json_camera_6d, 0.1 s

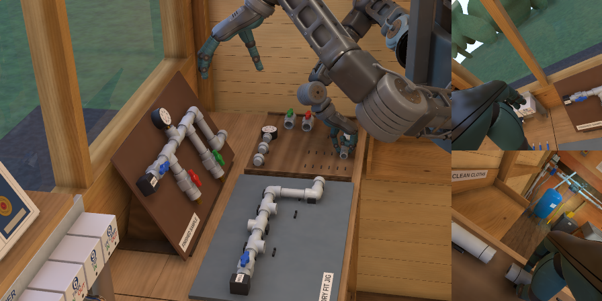R 377 -3 2235, 4 88 47, 97 7 -22, 9, tips 15 30 124, 16 64 125, 6 43 72, -10 40 64. L 13 -176 1494, 5 88 47, 99 -9 6, 96, tips 15 12 123, 21 -106 124, 4 -106 125, -13 -107 122. Base. Camera 1107, -5 -88 -47
{"right": {"position": [0.377, -0.003, 2.235], "rotation": [0.227, -0.472, 0.852, 0.973, 0.070, -0.220], "gripper": 0.009, "thumb": [0.015, 0.030, 0.124], "index": [0.016, 0.064, 0.125], "middle": [0.006, 0.043, 0.072], "ring": [-0.010, 0.040, 0.064]}, "left": {"position": [0.013, -0.176, 1.494], "rotation": [-0.098, -0.468, 0.878, 0.994, -0.091, 0.062], "gripper": 0.096, "thumb": [0.015, 0.012, 0.123], "index": [0.021, -0.106, 0.124], "middle": [0.004, -0.106, 0.125], "ring": [-0.013, -0.107, 0.122]}, "base": [0.000, 0.000, 0.000]}

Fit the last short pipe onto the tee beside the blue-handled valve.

{"right": {"position": [0.377, -0.009, 2.232], "rotation": [0.227, -0.472, 0.852, 0.973, 0.070, -0.220], "gripper": 0.000, "thumb": [0.016, 0.044, 0.120], "index": [0.018, 0.051, 0.121], "middle": [0.006, 0.043, 0.069], "ring": [-0.010, 0.040, 0.061]}, "left": {"position": [0.013, -0.176, 1.494], "rotation": [-0.098, -0.468, 0.878, 0.994, -0.091, 0.062], "gripper": 0.096, "thumb": [0.015, 0.012, 0.123], "index": [0.021, -0.106, 0.124], "middle": [0.004, -0.106, 0.125], "ring": [-0.013, -0.107, 0.122]}, "base": [0.000, 0.000, 0.000]}
